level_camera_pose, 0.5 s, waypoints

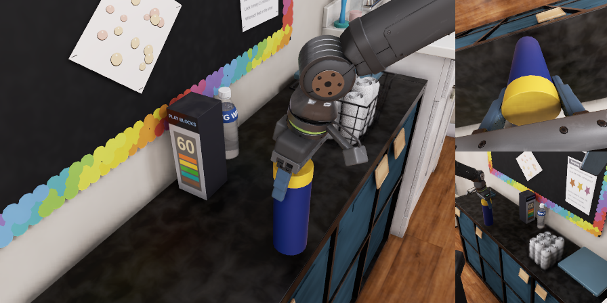R 81 469 557, -17 98 12, -57 0 -82, 66. Camera 664, -3 59 81, 100 6 0
R520617389483598512443500418066

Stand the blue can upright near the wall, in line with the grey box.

R474617408483598512443500418064
